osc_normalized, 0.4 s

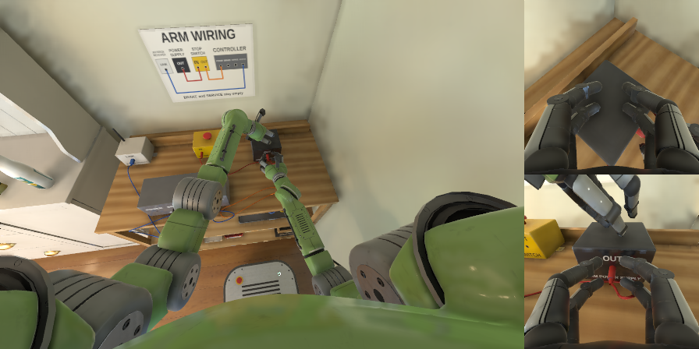R 601 -114 68, 94 11 -31, 12 -99 0, 23, tips 18 -20 146, 18 20 147, -18 21 147, -18 -21 146. L 700 -115 119, 41 -52 -75, -78 -62 1, 28, tips 18 22 146, 18 -22 147, -18 -26 148, -18 25 148. Base. Camera 103 -11 726, 53 -7 -85, -14 -99 0

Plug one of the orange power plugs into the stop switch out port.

[-0.105, 0.000, 0.172, -0.051, 0.029, 0.015, 0.64, 0.000, 0.000, 0.000, 0.000, 0.000, 0.000, 0.000, -0.007, -0.002, 0.000, 0.000, 0.000, -0.008, 0.000, 0.015, 0.000, 0.000, 0.000, 0.56, 0.000, 0.000, 0.000, 0.000, 0.000, 0.000, 0.000, 0.023, -0.007, 0.000, -0.025, -0.014, 0.000, 0.000, 0.000]
